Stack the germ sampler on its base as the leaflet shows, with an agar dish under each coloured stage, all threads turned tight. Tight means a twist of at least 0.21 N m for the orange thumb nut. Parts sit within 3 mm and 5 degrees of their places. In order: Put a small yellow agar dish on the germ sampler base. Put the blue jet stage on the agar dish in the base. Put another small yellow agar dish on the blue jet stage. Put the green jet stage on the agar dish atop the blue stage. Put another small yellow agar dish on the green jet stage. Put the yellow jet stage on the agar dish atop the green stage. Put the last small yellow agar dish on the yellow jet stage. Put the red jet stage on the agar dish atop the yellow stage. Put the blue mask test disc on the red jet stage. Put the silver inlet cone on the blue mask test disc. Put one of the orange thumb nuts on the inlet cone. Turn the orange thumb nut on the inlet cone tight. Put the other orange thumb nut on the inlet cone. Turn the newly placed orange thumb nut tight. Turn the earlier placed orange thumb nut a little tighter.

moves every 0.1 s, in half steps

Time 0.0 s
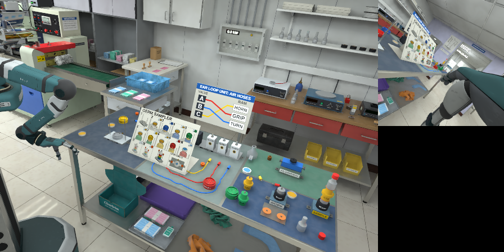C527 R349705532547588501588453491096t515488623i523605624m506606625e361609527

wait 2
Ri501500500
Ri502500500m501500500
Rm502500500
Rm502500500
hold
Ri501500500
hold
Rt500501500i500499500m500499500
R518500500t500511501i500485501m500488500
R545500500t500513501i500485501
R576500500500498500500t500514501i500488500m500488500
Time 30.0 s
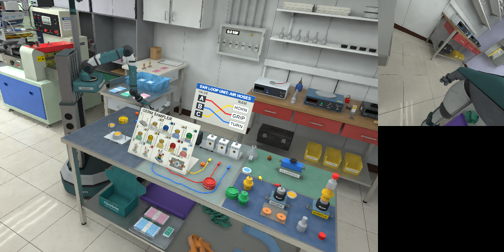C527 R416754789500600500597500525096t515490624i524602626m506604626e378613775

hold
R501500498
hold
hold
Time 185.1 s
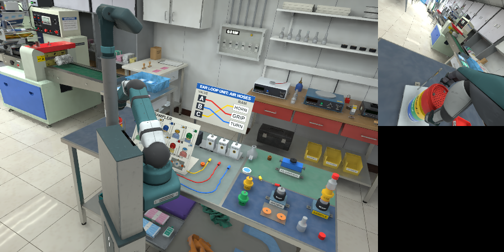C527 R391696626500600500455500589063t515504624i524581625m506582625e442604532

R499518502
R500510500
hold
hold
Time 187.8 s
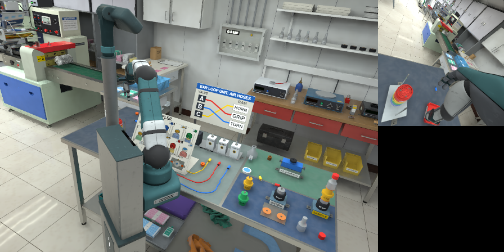C527 R414650624500600500466500594067t515506625i524588626m506588625e457581516

R614500488500518500500
R615500486498518499500
R615498486498518499500
R616498487500518500500
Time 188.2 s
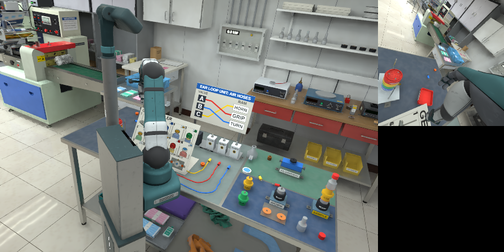C527 R437650621500600500479500598067t515506625i524588626m506588625e465576510

R616498487500520500500
R616500487498520499500
R616500487498520499500
R616498487500520500500
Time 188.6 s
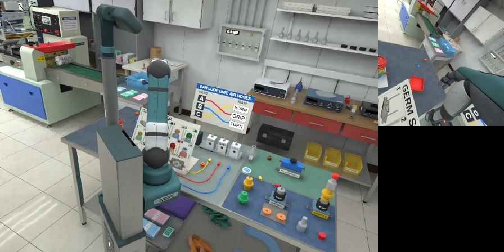C527 R460650618500600500493500600067t515506625i524588626m506588625e472572505

R617500486500520500500
R617498486500520500500
R615500485500520500500
R615504485500520500500
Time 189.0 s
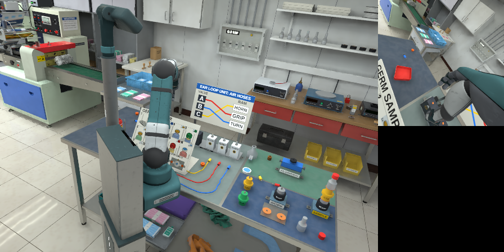C527 R483650615500600500508500600067t515506625i524588626m506588625e478571502

R614510479500522500500
R613518472500522500500
R608526468498520499500
R605536461499520497500
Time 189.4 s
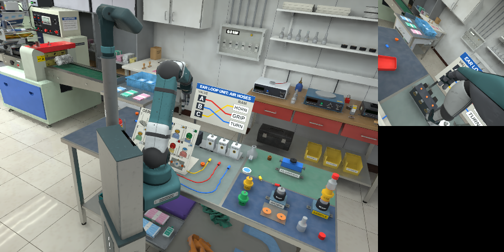C527 R505654610500600500524500597067t515506625i524588626m506588625e483571501

R600544457501520498500
R597548455501520498500
R593548453500520500500
R593550453498520499500
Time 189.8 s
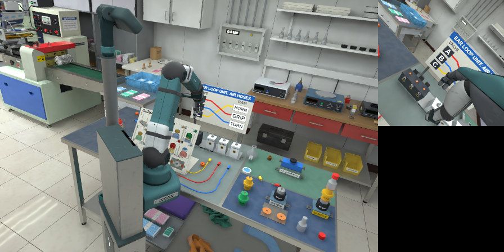C527 R524663602500600500537500593067t515506625i524588626m506588625e488571500

R593550453498520499500
R594550451501520498500
R594550451501520498500
R592550451500520500500
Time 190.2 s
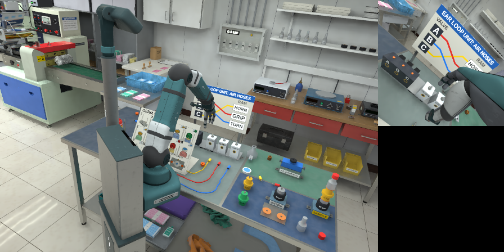C527 R543674592500600500550500586067t515506625i524588626m506588625e494573501

R592552451498520499500
R594550451498518499500
R594550451501518498500
R592550451501520498500
